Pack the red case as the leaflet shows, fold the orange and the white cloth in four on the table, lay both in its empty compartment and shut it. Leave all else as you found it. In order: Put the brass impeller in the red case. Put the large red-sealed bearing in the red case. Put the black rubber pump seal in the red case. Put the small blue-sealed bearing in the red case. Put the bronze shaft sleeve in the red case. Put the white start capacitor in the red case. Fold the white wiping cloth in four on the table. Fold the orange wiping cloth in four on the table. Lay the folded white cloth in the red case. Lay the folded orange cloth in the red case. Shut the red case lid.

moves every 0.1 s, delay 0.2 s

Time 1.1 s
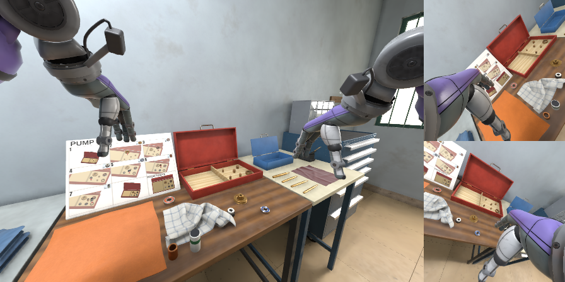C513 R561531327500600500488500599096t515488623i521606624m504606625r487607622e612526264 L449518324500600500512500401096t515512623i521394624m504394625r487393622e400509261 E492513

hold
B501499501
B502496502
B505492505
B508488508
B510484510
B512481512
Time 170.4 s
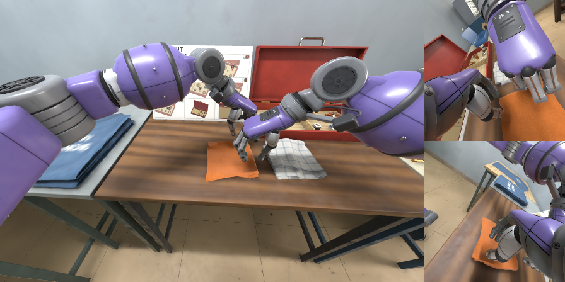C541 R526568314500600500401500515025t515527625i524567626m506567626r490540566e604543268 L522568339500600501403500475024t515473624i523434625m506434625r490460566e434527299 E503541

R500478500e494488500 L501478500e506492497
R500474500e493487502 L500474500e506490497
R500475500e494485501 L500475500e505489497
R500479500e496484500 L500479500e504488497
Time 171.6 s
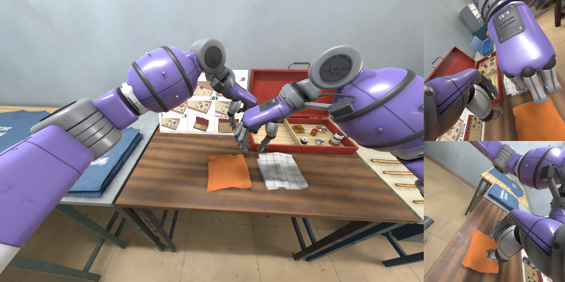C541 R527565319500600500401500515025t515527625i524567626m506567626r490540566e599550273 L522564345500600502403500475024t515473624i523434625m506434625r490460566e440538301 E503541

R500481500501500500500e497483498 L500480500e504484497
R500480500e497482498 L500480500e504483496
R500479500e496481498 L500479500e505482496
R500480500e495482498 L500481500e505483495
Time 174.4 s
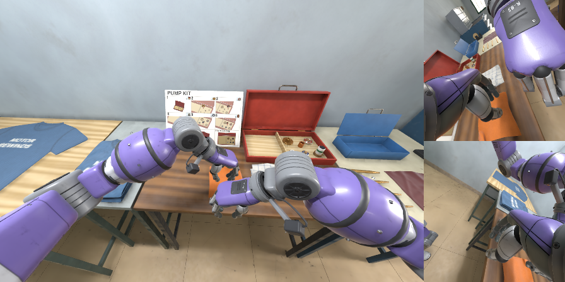C541 R509604288497600500403497522025t515527625i524567626m506567626r490540566e599577256 L508604317497600501402497481024t515473624i523434625m506434625r490460566e420573285 E503541

R487523474500501501500 L491523476500501501500
R490520477500501501500 L492519479500501501500
R493514482 L494514485
R496506491500501500500 L497507493
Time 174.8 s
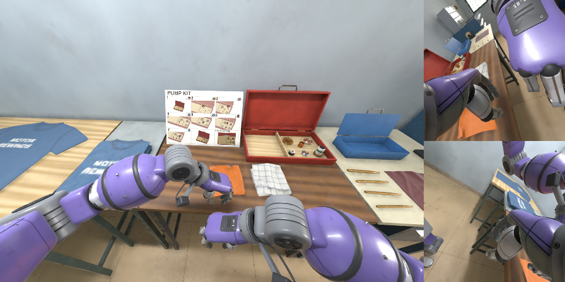C541 R502616274495600500403495524025t515527625i524567626m506567626r490540566e597585246 L503616305496600501402496483024t515473624i523434625m506434625r490460566e413579277 E503541

hold
hold
hold
B501498500
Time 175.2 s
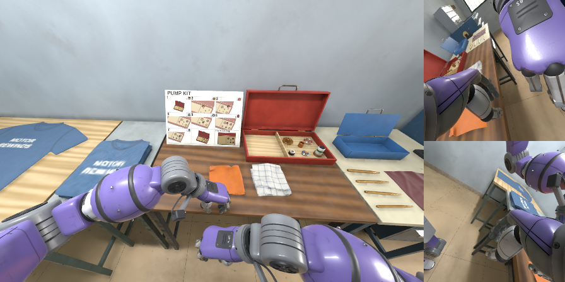C541 R500620269494600500403494525025t515527625i524567626m506567626r490540566e596588243 L501620300495600501401495483024t515473624i523434625m506434625r490460566e411580273 E503541

B504495500
B507491500
B510487500
R501500501 B513483500
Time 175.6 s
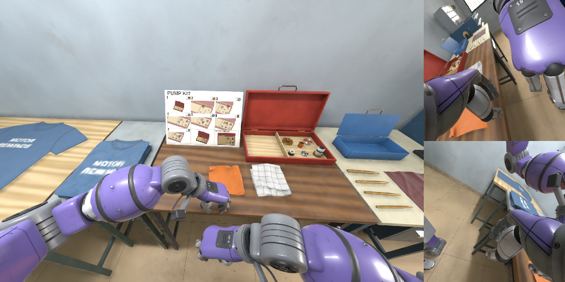C541 R500620270494600500403495525025t515527625i524567626m506567626r490540566e596588243 L501620301495600500401495484024t515473624i523434625m506434625r490460566e411580274 E503541

B516479500
B518475500
B520472500
B522470500
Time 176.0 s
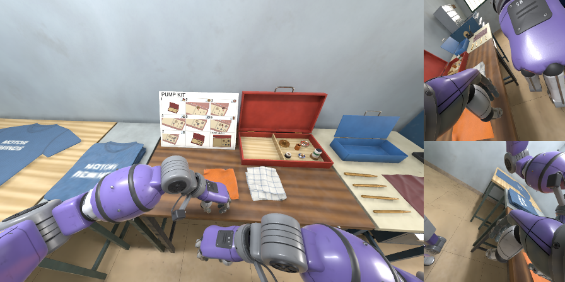C541 R500620270494600500403495525025t515527625i524567626m506567626r490540566e596588243 L501620301495600500401495484024t515473624i523434625m506434625r490460566e411580274 E503541

B524468499
B526466499
L501500500 B527465500
B528464500
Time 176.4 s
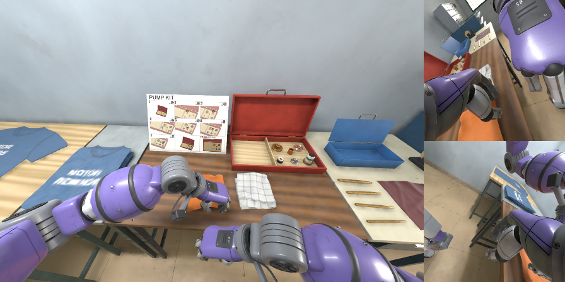C541 R500620270494600500403495525025t515527625i524567626m506567626r490540566e596588243 L501620301495600500401495484024t515473624i523434625m506434625r490460566e411580274 E503541

B528463500
B528462500
B527463500
B527464500
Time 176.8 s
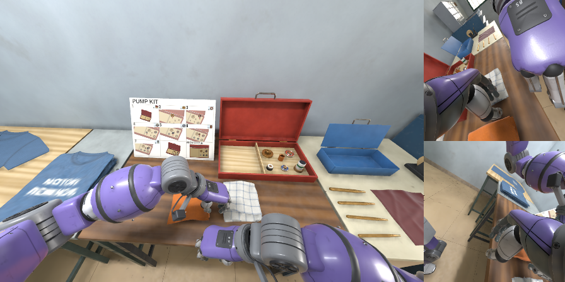C541 R500620270494600500403495525025t515527625i524567626m506567626r490540566e596588243 L501620300495600500401495484024t515473624i523434625m506434625r490460566e411580274 E503541

B526465500
B525467500
B523469499
B521471499
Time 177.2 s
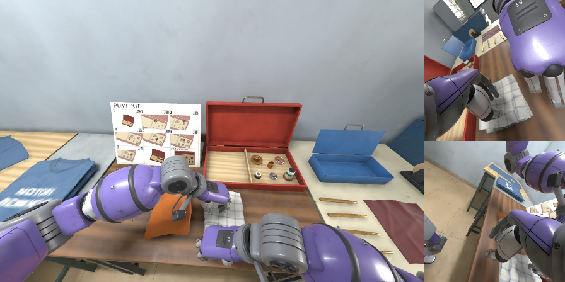C541 R500620270494600500403494525025t515527625i524567626m506567626r490540566e596588243 L501620300495600500401495484024t515473624i523434625m506434625r490460566e411580274 E503541

B519475500
B517478500
B514481500
B511485500
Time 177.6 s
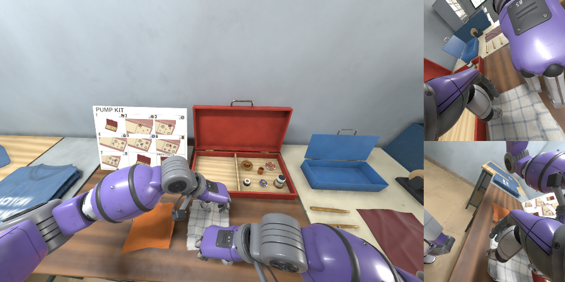C541 R500620270494600500403494525025t515527625i524567626m506567626r490540566e595588243 L501620300495600500402495483024t515473624i523434625m506434625r490460566e411580274 E503541

B508489500
B505493500
hold
hold
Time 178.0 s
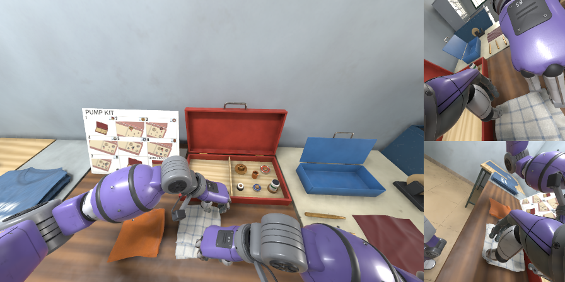C542 R500620270494600500403494525025t515527625i524567626m506567626r490540566e595588243 L501620300495600500402495483024t515473624i523434625m506434625r490460566e410580273 E503541

hold
E499507
E496529
E492557
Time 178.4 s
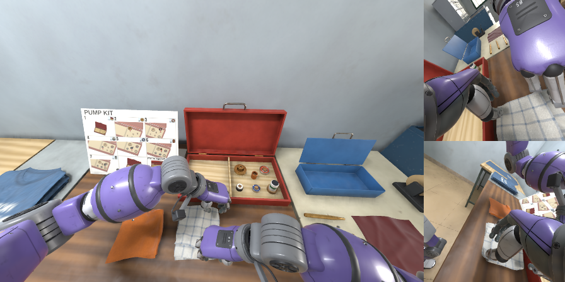C541 R500620270494600500403495525025t515527625i524567626m506567626r490540566e596588243 L501620300495600500401495484024t515473624i523434625m506434625r490460566e411580274 E503541

E489577
E490577
E493554
hold
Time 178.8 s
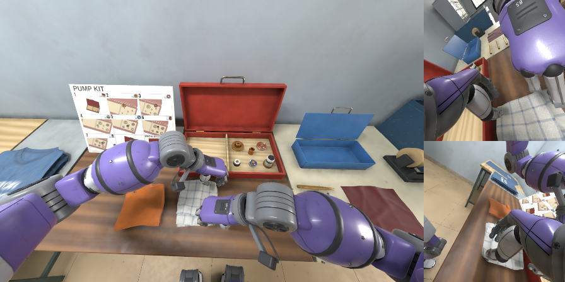C552 R499616272494600500403495523025t515527625i524567626m506567626r490540566e595584248 L499616303495600500402495481024t515473624i523434625m506434625r490460566e410576274 E501552

hold
hold
hold
hold
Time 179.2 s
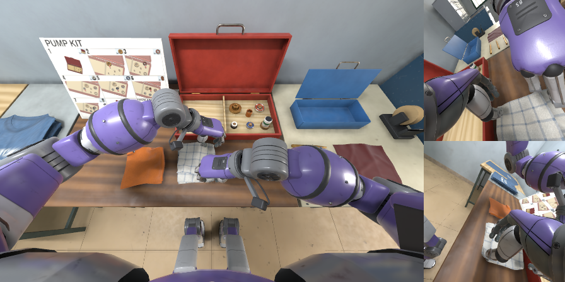C563 R498612275494600500402494520025t515527625i524567626m506567626r490540566e595581254 L498612306495600500403495478024t515473624i523434625m506434625r490460566e409573274 E500563

hold
R500511504500501500500 L501511503500502500500
R500522509500503500500 L503522506500503500500
R500526509500503500500 L504526507500503500500
R500524507 L503524505500502500500
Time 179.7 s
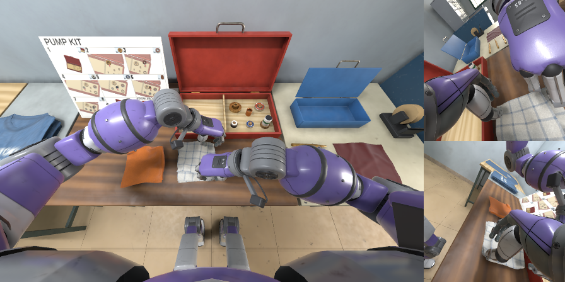C563 R498616277494600500402495521025t515527625i524567626m506567626r490540566e595581253 L498616307495600500402495480024t515473624i523434625m506434625r490460566e409573274 E500563

R501520504501501500500 L501520502
R501515501 L500514501
R500508500 L500506500
L500502500
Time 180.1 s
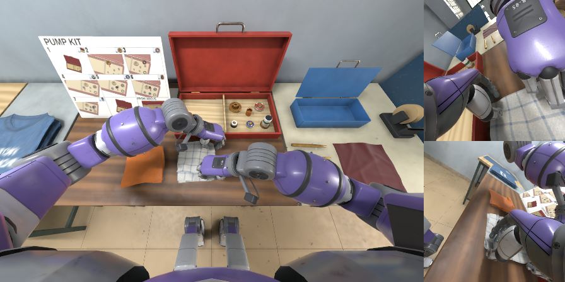C563 R498625279494600500403494524025t515527625i524567626m506567626r490540566e594582250 L499625309495600500402495482024t515473624i523434625m506434625r490460566e412576273 E500563

hold
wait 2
R500501500 L500501500
R500503500 L500503500
R500504500 L500504500
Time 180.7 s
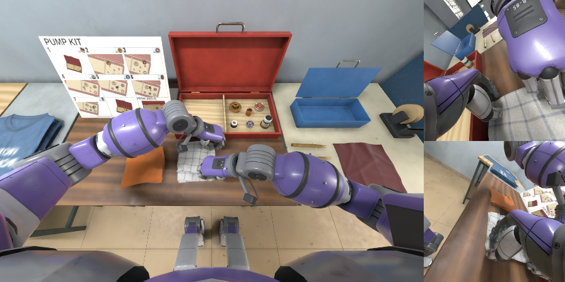C563 R498626279494600501403494524025t515527625i524567626m506567626r490540566e594583250 L499626309495600500402495482024t515473624i523434625m506434625r490460566e412577273 E500563

R500504500 L500504500
R500504500 L500504500
R500503500499500500500 L500503500
Rt500501500 L499503500
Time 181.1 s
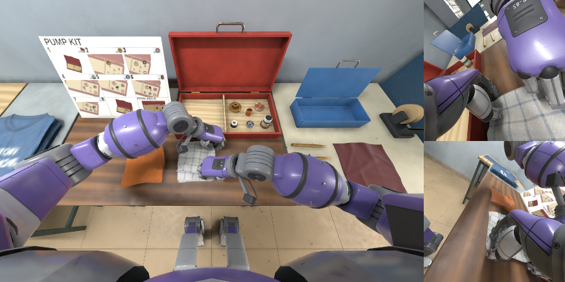C563 R498628280494600501403494524024t515527625i524566626m506566625r490540566e594583249 L499628309495600500402495482025t515473624i523434625m506434625r490460566e412577273 E500563

Lt500499500
Li500500501
Rt500501499
Rt500505499i500496499m500498500 L500503500t500497500i500501500m500502500
R502503499t500506500i500494500m500495500 L501503500t500495500i500505500m500504500
R504503499t500504500 L502503501m500504500
R505503499t500503500i500495500m500496500 L503503501t500494500i500505500m500504500
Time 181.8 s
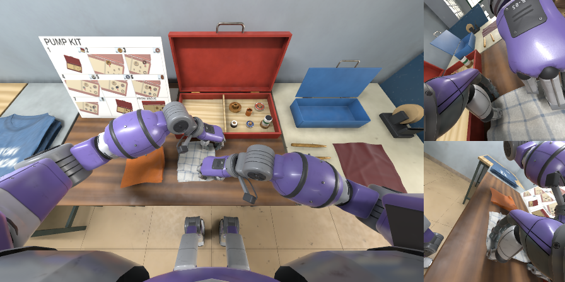C563 R498628280494600500403494524022t515528624i524565625m506566625r490540566e594583250 L499628309495600500402495482024t515473624i523434625m506434625r490460566e412577273 E500563

R505504499t500504500i500494500m500496500 L503504501t500499500i500505500m500504501
R505504499i500494499m500496500 L504504501i500505500m500504500
R506504498t500504500i499493499m500496500 L504504501i500505500m500505500
R506505498t500505500i499498499m500495500 L503504501i500506500m500506500
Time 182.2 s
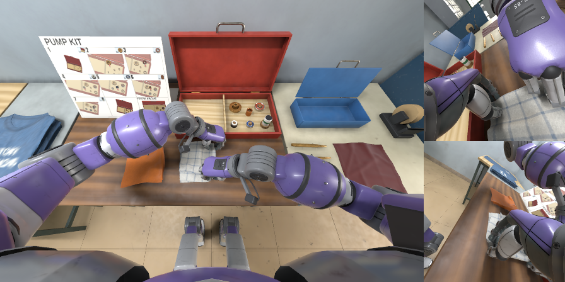C563 R499628279493600501403493524013t515532624i524560626m506561625r490540566e595582249 L500628309495600500402495482018t515472625i524440625m506439625r490460566e413577273 E500563

R505504498t500506500m500500501 L503503501i500506500m500505500
Rt500506499m500501500 Li500506500m500505500
R503505499t500507499 L501503501i500506499m500506500
Rt500507500i500499500 Lm500505500
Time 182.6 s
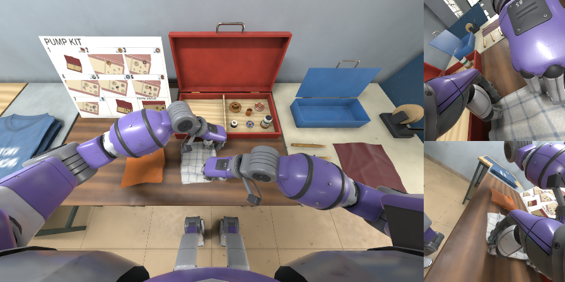C563 R500627279493600501403493524008t515536625i524558626m506559625r490540566e597581248 L502628309494600500402494482014t516475625i524447626m506446626r490460566e415578274 E500563

R502504499t501507500 Lt499491498m500501499
Rt501508499m500500501 Lt500484496i498505498m500503497r500500498
Rt501507498i499496499m500498500 Lt500478494i497508497m499506496r500500497
Rt501513495i499493498m500495498r500500498 Lt500479494i497508496m499507496r500500497
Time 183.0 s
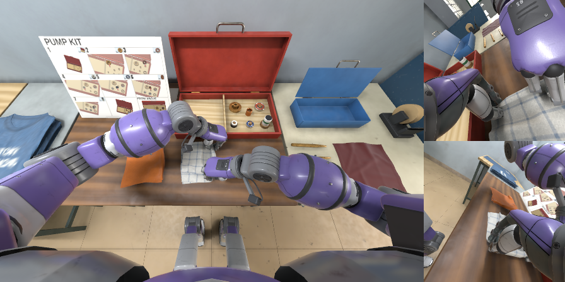C563 R501627279493600501403493524006t514539626i524559626m506561625r490540566e597581248 L502628310494600500402494482008t516474625i524452625m506451625r490460566e415578274 E500563

Rt502518493i498490497m500492497r500500497 Lr500500497
Rt503518492i498489496m500492496r500500497 Lr500500497
Rm499492497r500500497 Lr500500497
R501502499t503516493r500500497 L500501501r500500497
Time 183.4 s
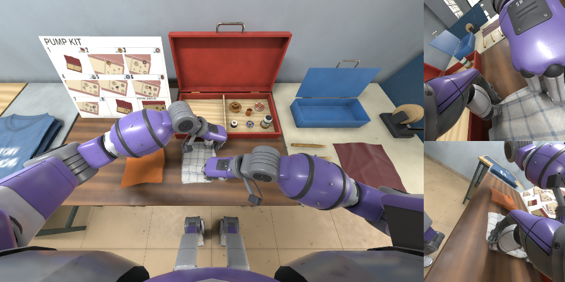C563 R501628279493600501403493524000t514544624i524558626m506560625r490540564e597581248 L502628309495600500402495482001t517468624i524452625m506451624r490460563e415578274 E500563

R501493499r500500497 L500492500r500499497
R501481499500500500500r500501497 L500481500r500499497
R500477500r500501497 L500477501
R500480500 L500480501r500499499
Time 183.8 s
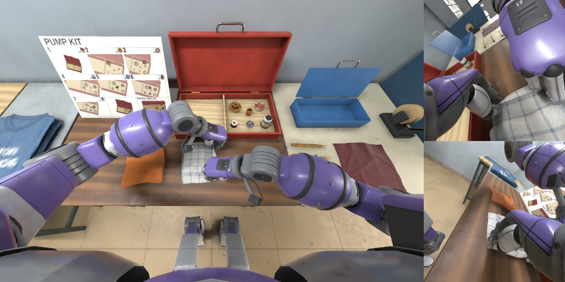C563 R501626279494600500403494524000t513546623i523555625m506560625r490540560e597581248 L502626309495600500402495482001t517467624i524451625m506451624r490460559e414578274 E500563

R500489500r500501498 L500489500r500499499
R500497499 Lr500499499
Rr500501499 Lr500499499
Rr500501499
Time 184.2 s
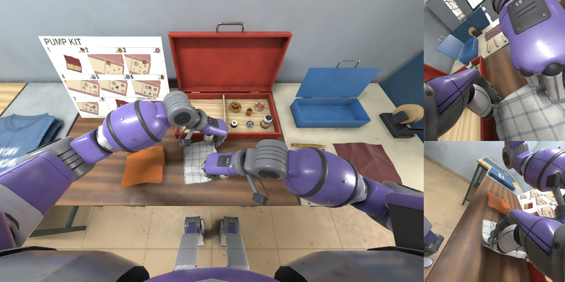C563 R501618279494600501403494524000t513546623i523554625m505559625r490542557e598579250 L502619309495600500402495482000t517466624i524451625m506451624r490458557e414575276 E500563

L500500501
R500500500
hold
L500500500
hold
R494490501500500499500 L495489500
R487475504 L488473500
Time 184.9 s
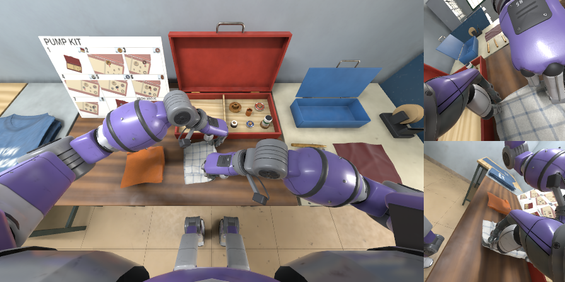C563 R501618279494600501403494524000t513546623i523554625m505559625r490543556e598579251 L502618309495600500402495482000t517466624i524451625m506451624r490457556e414575276 E500563

R482468508500499499500 L484465500500499499500
R479467511500499498500 L483463499
R478467511 L482464498500500499500
R477466508500499499500 L480464499500500498500
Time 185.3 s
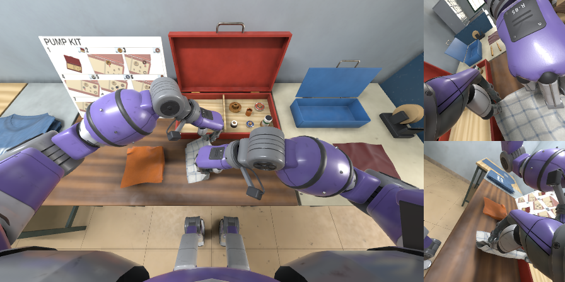C563 R495608281495600501403495523000t513546623i523554625m505559624r490543556e592581257 L497607309496600500402496481000t517466624i524451625m506451624r490457556e409571277 E500563

R476466502500499498500 L477465499499499499500
R476467497 L475467498499499499500
R476467493499499498500 L473470500
R477467490 L472471503500499499500
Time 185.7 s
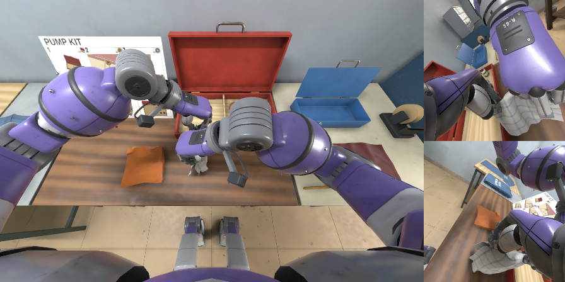C563 R485593283498600501402498522000t513546623i523554625m505559624r490543556e577582273 L488591309498600500402498480000t517466624i524451625m506451624r490457556e401563276 E500563

R481474502500499499500 L476477513
R485482520500499499500 L481485526499500499500
R489491534 L487492536
R492497540 L492497540500500500500
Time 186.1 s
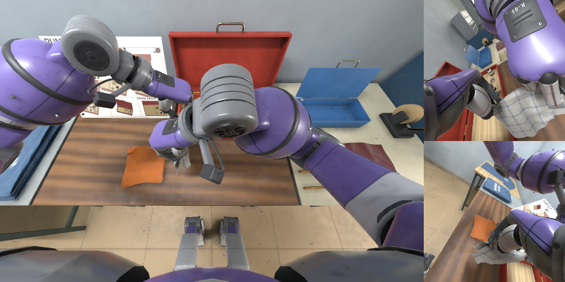C563 R476580283500600500402500521000t513546623i523554625m505559624r490543556e560578285 L477580313499600501402499480000t517466624i524451625m506451624r490457556e394555274 E500563

R494499541 L494499541
R494499540e504482513 L494499541
R494499541e504479515 L493499541
R494500541e498484511 L494500540
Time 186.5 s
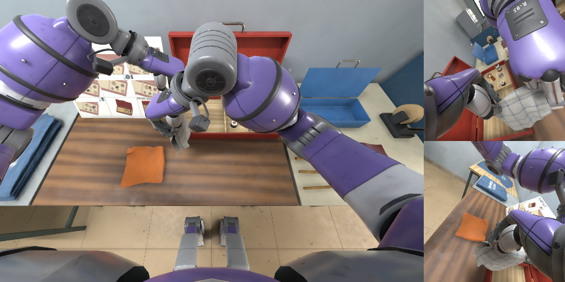C563 R472579300500600499402501520000t513546623i523554625m505559624r490543556e557573290 L473578330500600500402500480000t517466624i524451625m506451624r490457556e397554279 E500563

R493500540 L494500540
R493499540 L493499541
R495504539501501502500 L494503540501500502500
R496510536501501504500 L496510536501500504500
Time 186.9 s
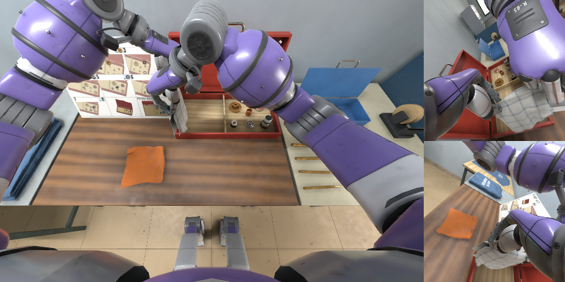C563 R469578318500600499402501520000t513546623i523554625m505559625r490543556e556565295 L470578348500600499402500480000t517466624i524451625m506451624r490457556e405552287 E500563

R500522525501500506500 L500521525501499507500
R504534511500500510500 L504533512501499510500
R513537502500500512500e519533474 L512536503501500511500
R523534500501500511500e525531471 L522534500501500511500
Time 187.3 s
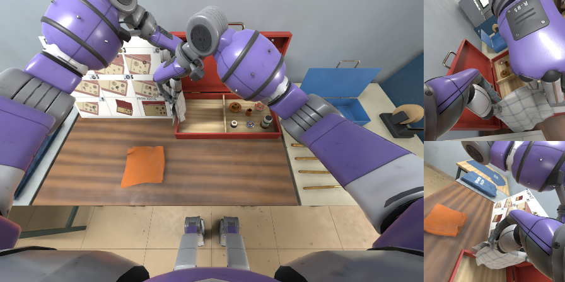C563 R468585331493600499402494520000t513546623i523554625m505559625r490543556e554565296 L469585361493600499402493479000t517466624i524451625m506451624r490457556e416549295 E500563

R530531500501500510500 L530530500501500511500e524504509
R532529500500500509500 L532528500500500510500e528502509
R531528499500500505500 L531527500
R530529499500500501500 L530529499500500500500
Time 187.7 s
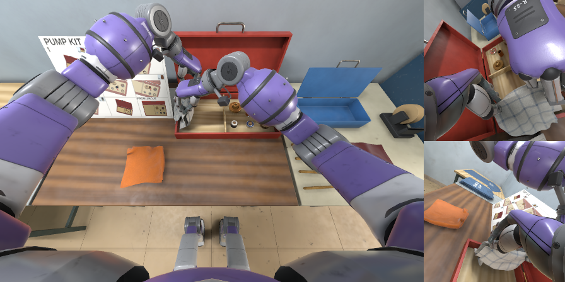C563 R478599331477597500405478520000t513546623i523554625m505559625r490543556e565577284 L478599361476597500405477480000t517466624i524451625m506451624r490457556e424552298 E500563

R528529500500500497500 L528529500501500497500
R528529500500500495500 L528529500501500496500
R527527500499500494500 L527527500500500494500
R525523500499501492500 L525523500500500492500
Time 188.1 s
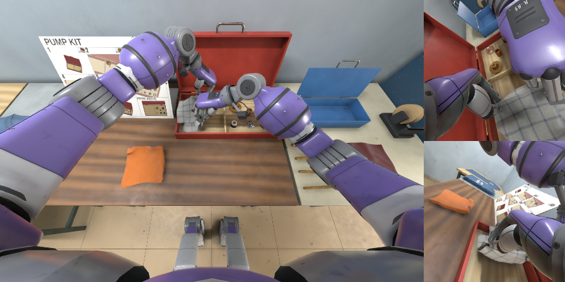C563 R491612331477597500405477520000t513546623i523554625m505559625r490543556e574581276 L491612361476597500405476480000t517466624i524451625m506451624r490457556e436556300 E500563

R519516500500500492500 L520517500501500492500
R514511500500500493500 L514512500501500493500
R509507500500500495500 L508506500
L503502500500500498500
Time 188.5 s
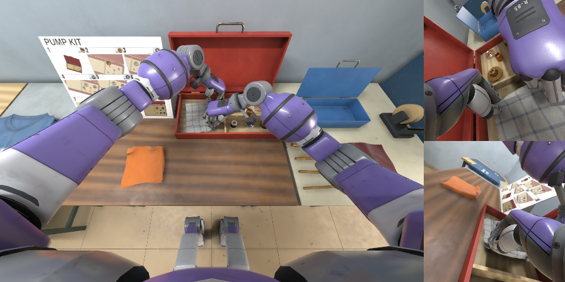C563 R501621331487599500403487521000t513546623i523554625m505559625r490543556e578581273 L501621361486599500403487480000t517466624i524451625m506451624r490457556e444561298 E500563

hold
hold
L500500500
hold
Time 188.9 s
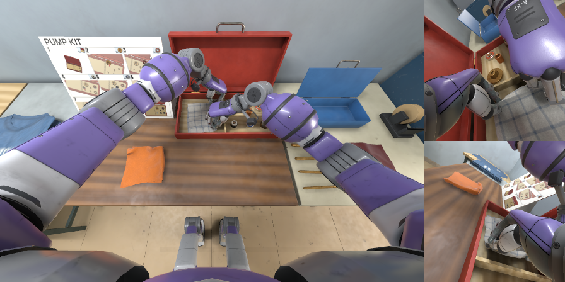C563 R503622331490600500403490521000t513546623i523554625m505559625r490543556e579580273 L503622361489599500403489480000t517466624i524451625m506451624r490457556e445562298 E500563

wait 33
Ri499494498
hold
hold
hold
hold
Rt503509496i499499499m500495498r500500501 Lt500487496i498506498m500504498r500500501
Rt502496499i500505500m501499499r500499505 Lt499495498i500496500m500495500r500501505
Rt501485501i501510501m501504500r500497507 Lt499502500i501487501m500486501r500503507
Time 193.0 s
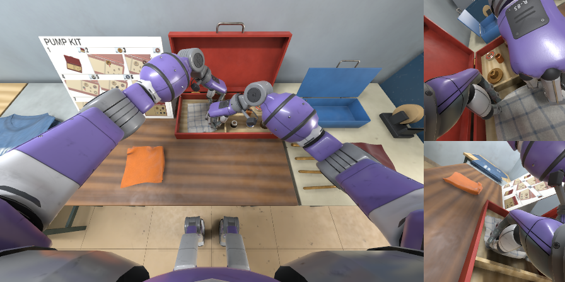C563 R503622331490600500403490521000t514547623i523552624m505559625r490543556e579580273 L503622361489599500403489480000t517466624i524451625m506451624r490457556e445562298 E500563

Rt501482502i501511502m501505501r500499506 Lt498505501i501485500m500485501r500501506
Rt500485502i500507501m500505501r500499505 Li500488500m500489501r500501506
Rt500494501r500500504 Li499495500m500496501
Lt500501500m500497501
